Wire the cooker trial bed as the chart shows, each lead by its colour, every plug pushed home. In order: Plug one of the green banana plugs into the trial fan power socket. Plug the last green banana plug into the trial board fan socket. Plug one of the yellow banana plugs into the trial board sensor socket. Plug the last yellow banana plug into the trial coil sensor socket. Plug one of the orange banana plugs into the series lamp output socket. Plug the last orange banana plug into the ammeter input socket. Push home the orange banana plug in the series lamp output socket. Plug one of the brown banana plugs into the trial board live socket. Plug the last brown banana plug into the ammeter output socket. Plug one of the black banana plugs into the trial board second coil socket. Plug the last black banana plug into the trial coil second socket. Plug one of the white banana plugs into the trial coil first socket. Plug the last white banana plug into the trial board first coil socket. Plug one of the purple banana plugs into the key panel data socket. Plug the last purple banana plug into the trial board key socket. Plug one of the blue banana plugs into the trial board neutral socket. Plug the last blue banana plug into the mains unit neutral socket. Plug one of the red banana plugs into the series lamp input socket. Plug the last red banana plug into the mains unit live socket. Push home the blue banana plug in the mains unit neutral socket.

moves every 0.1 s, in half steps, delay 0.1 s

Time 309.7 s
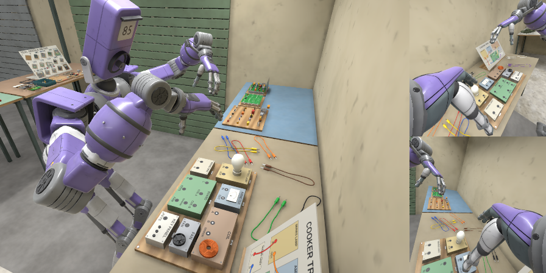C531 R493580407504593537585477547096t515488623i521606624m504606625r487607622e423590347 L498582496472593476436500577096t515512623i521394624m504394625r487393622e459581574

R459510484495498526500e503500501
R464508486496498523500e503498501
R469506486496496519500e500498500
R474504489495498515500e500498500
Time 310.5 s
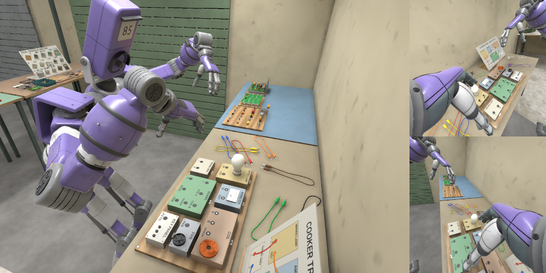C531 R481583402482593533587499549096t515488623i521606624m504606625r487607622e423590347 L498582496471593476436500577096t515512623i521394624m504394625r487393622e459581574

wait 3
Rm500498500
Ri498500500m500481499r500489501
Ri496500500m500456485r500458494
Ri495500500m502445462r502437467
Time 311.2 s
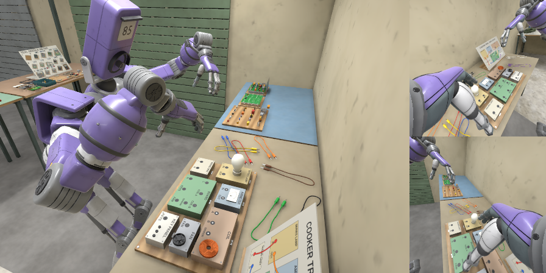C531 R481583402482593533587500549096t515488623i520606624m504594625r487600622e423590347 L498582496472593476436500577096t515512623i521394624m504394625r487393622e459581574

Rm502459456r503449448
Ri498500500m502482469r502477457
Rr501496479
Rm500499494r500499493
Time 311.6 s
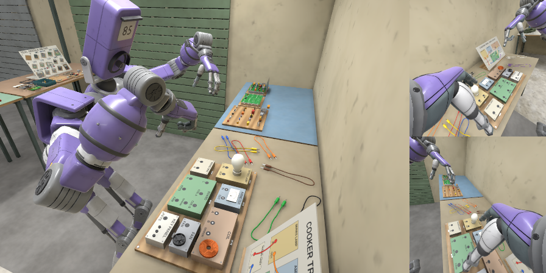C531 R481583402482593533587500549071t515488623i516605624m506544580r490540573e423590347 L498582496472593476436500577096t515512623i521394624m504394625r487393622e459581574

Rm500500495r500500495
Lm500502500
Li498500500m500519499r500511501
Li496500500m500544485r500542494
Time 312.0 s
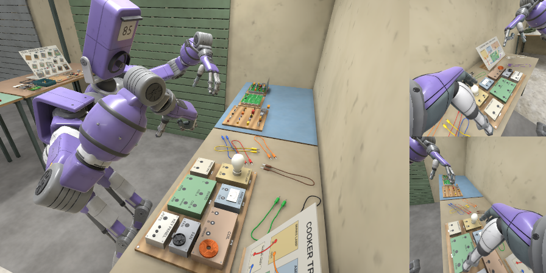C531 R481583402482593533587500549072t515488623i515606624m506544575r490540567e423590347 L498582496472593476436500577096t515512623i521394624m504394625r487393622e459581574

Li495500500m501555462r502563467
Lm502541456r503551448
Li498500500r503524456
Lm501504487r501504478
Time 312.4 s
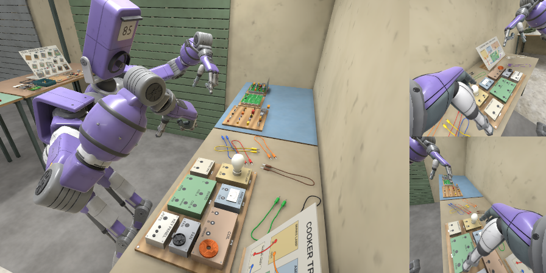C531 R481583402482593533587500549072t515488623i515606624m506544574r490540567e423590347 L498582496472593476436500577072t515512623i516396624m505455585r490460581e459581574

Lm501501494r500501493
Lm500500495r500499496
Lr500499497 E500510
E499533
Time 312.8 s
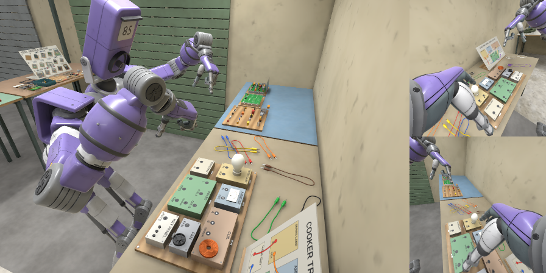C531 R481583402482593533587500549072t515488623i515606624m506544574r490540567e423590347 L498582496472593476436500577072t515512623i515394624m506456575r490460567e459581574

E497559
E496572
E497562
hold
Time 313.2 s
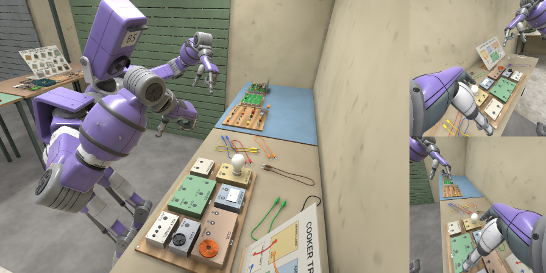C531 R481583402482593533587500549072t515488623i515606624m506544574r490540567e423590347 L498582496472593476436500577072t515512623i515394624m506456574r490460566e459581574

hold
hold
hold
hold
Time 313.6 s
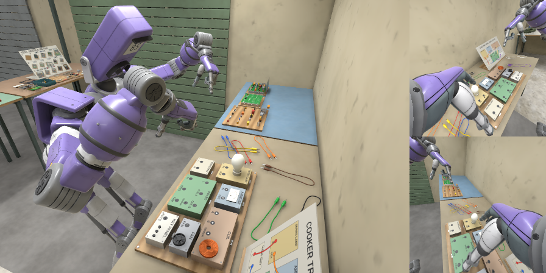C531 R481583402482593533587500549072t515488623i515606624m506544574r490540567e423590347 L498582496472593476436500577072t515512623i515394624m506456574r490460566e459581574

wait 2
R519514499498506501500t500505501i500496501 L500502500t500495501i500504501
R540532499496516500500t500510502i500490502 Lt500490502i500510502
R558546498496522500500t500512501i500489501 Lt500488501i500511501
R568554498494526500500t500511499i500487496 Lt500489499i500513496
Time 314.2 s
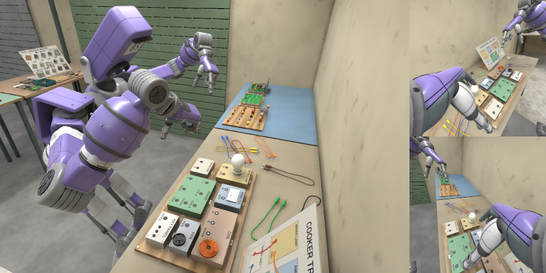C531 R485586402483593533590501544064t515493624i516601625m506544574r490540567e424591347 L498582496472593476436500577065t515507624i516399625m506456574r490460566e459581574

R576562497494530500500t500510494i500489491 Lt500490494i500511491
R580566495494534500500t500511488i500488485 Lt500489488i500512485
R582570495494534500500t500512484i500489486 Lt501488484i501511486
R579570494491534499500t501510487i501489491 Lt501490487i501511491
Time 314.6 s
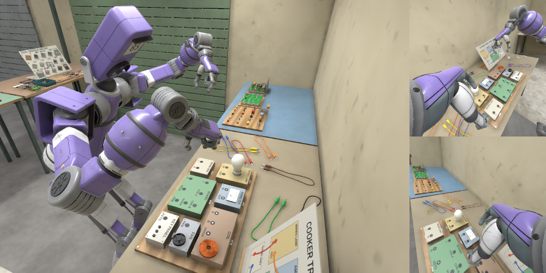C531 R503600401490594531598503521037t516510616i516581613m506544574r490540566e430596351 L498583496472593476436500577037t516490616i516419613m506456574r490460566e459581574

R581574493491534499500t501512493i501490497 Lt501488493i501510497
R579572492493534499500t501510498i501490500 Lt500490497i500505499
R579576492494536500500t501511499i501490500 Lt500496499i500505500
R577576492492536501500i501495500
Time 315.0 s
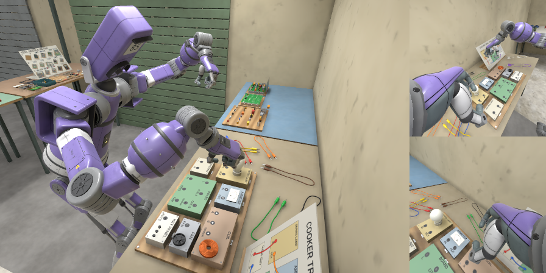C531 R518614399496596528600504499019t517522607i517570608m506544574r490540566e436600355 L498582496472593476436500577020t517478607i517430608m506456574r490460566e459581574

R574576491491536499500t501505500i501496500 Lt500501500i500503500
R572578492491538499500i500499500e537518539 Lt500499500
R566576493491538499500t500501498i501492496m500500499r500500498 Lt500497500i500501500
R563578491491538499500t500498500i500499500m500500501r500500499 Lt500499500
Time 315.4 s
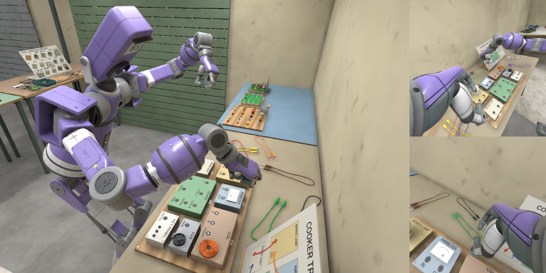C531 R536633397503597522595505469008t518530607i518563608m506544574r490540566e446606366 L498583496472593476436500577017t517476606i517432608m506457574r490460566e459581574

R557576492491538499500t500501500i500498500m500500501 Lt501496499i501506498m500500499r500500499
R551576492491538499500t501510497i502492497m500500499r500501499 Lt501499500i500501500m501500500r500500499
R543572495491538499500t500501500i500501500m500501500r500500501 Lt501496499i501504499
R535570496492534501500t500499501m500500501 Lt500500501i500497501m500500501r500500501
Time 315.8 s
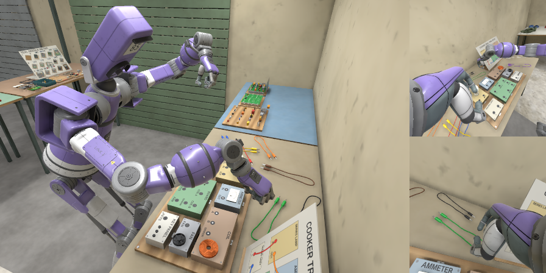C531 R547647395507598516585503447004t518532606i519559607m506543574r490540565e452610374 L498582496472593476436500577013t517473606i518436607m506457573r490460566e459581574

R525572498494526500500m500500501 Lr500500501
R514572498496516500500
R506562498
R502546499e497512510
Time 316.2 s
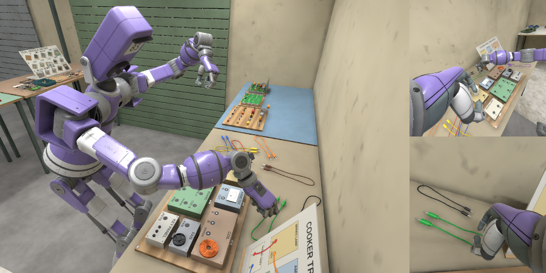C531 R553662394508599510573501432006t518531607i518562607m506544575r490540566e457614386 L498583496472593476436500577014t517473607i518433608m506457574r490460566e459581574

R500526500
R500508500
hold
hold
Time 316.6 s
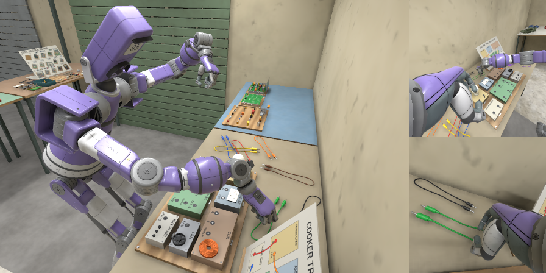C531 R553669394509599510573500432006t518531607i518562607m506544574r490540566e457616387 L498582496472593476436500577014t517473607i518433608m506457574r490460566e459581574

R498516501
R494530502
R495534504
R499528503
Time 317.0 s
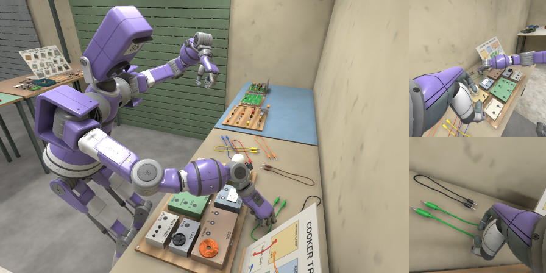C531 R552673395509599510573500432006t518531607i518562607m506544574r490540566e457617388 L498583496472593476436500577014t517473607i518433608m506457574r490460566e459581574

R500522500
R500518500
R500510500
R500504500
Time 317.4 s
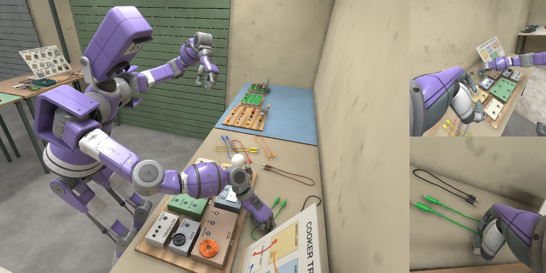C531 R552677395509599510573500432006t518532606i518562607m506544574r490540566e457619389 L498582496472593476436500577014t517473607i518433608m506457574r490460566e459581574

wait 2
Rt500505500i500496500
hold
Ri500496500
Ri501496500
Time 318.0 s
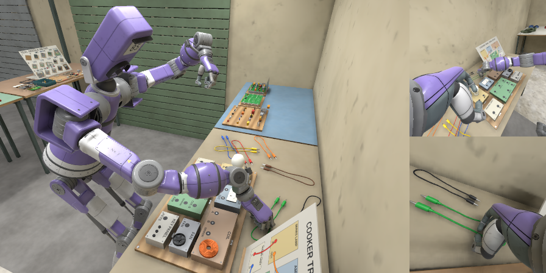C531 R553677395509599510573500432001t518535606i518559607m506543574r490540566e457619390 L498583496472593476436500577014t517473607i518433608m506457574r490460566e459581574

Ri501496501
Rt500501501i501496501
Rt500502501i500496501
Rt500503500i500496500
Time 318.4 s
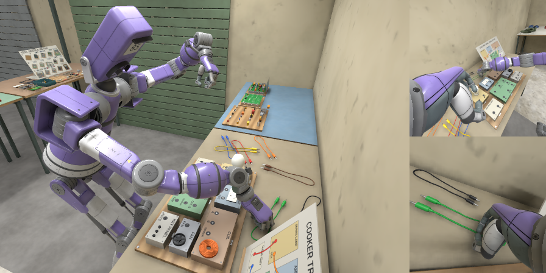C531 R553677395509599510573500432000t518537606i519554608m506543574r490540566e457619390 L498582496472593476436500577014t517473607i518433608m506457574r490460566e459581574

Rt500504500i500495499
Rt500504500
Ri501495499
Rt500502498i501497498
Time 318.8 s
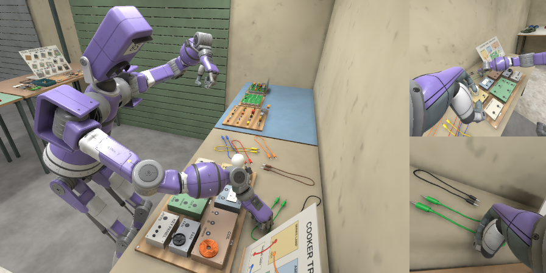C531 R553677395509599510573500432000t518539607i519552609m506543574r490540566e457619389 L498582496472593476436500577014t517473607i518433608m506457574r490460566e459581574

Rt500506496i501493496m500500497r500500498
Rt501510494i502490493r500500497
R497502499m500500497
R497496499m500500497r500500497
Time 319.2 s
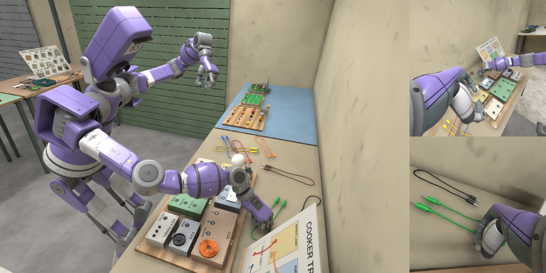C531 R552677395509599510573500432000t518539606i519552608m506544571r490540564e457619389 L498583496472593476436500577014t517473607i518433608m506457574r490460566e459581574

R500488500500500500500m500500497r500500497
R503474501m500500497
R501462502500496500500t501507496i502493496m500500497r500500497
R501452502499492498500t500505497i501495497m500500497
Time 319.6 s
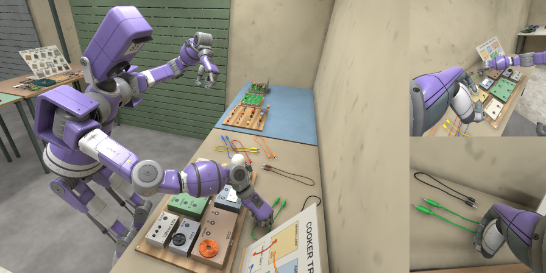C531 R552673395509599510573500432000t518539607i519552608m506544568r490540561e457618388 L498582496471593476436500577014t517473607i518433608m506457574r490460566e459581574

R502442504499490498500m500500497r500501497
R502432506500488500500m500500497e502470478
R505420507497484499500m500501498e504462477
R504412509497482499500r500501499
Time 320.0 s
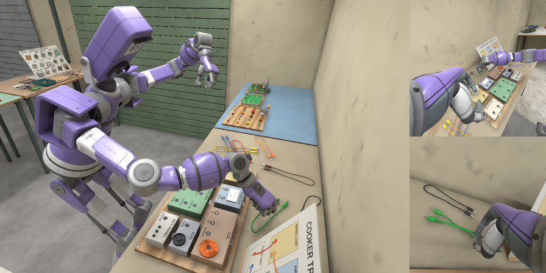C531 R553660396509599510579499438000t518539607i519552608m506544564r490541558e456614384 L498582496471593476436500577014t517473607i518433608m506457574r490460566e459581574

R504402509497478499500r500502499
R506394510497474497500
R507392512497472497500
R505392513498472496500e507448491
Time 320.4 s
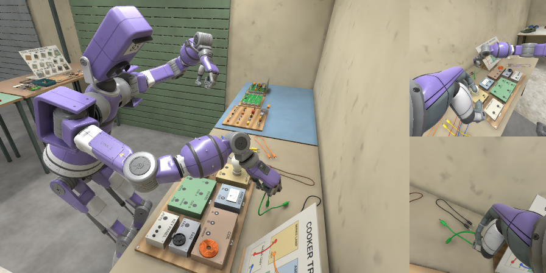C531 R554638398510599509588496453000t518539607i519552608m506545564r490543557e457605380 L498582496471593476436500577014t517473607i518433608m506457574r490460566e459581574

R503390512498470496500e507444491
R499394507497470497500
R494400500497470497500
R486402493496470495500
